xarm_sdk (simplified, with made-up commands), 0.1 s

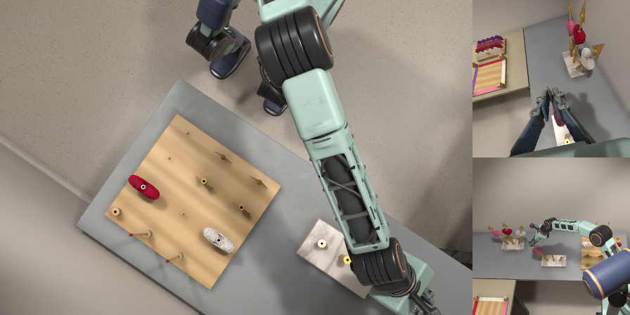R 430 639 1035, -1 59 -81, 100 2 0, 10. Base. Camera 516 261 2158, -10 -6 -99, -57 82 0
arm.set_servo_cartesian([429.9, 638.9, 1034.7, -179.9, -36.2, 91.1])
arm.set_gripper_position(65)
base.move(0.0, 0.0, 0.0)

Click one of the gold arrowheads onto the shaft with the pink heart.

arm.set_servo_cartesian([430.2, 636.7, 1029.7, -179.8, -36.2, 91.1])
arm.set_gripper_position(2)
base.move(0.0, 0.1, 0.0)
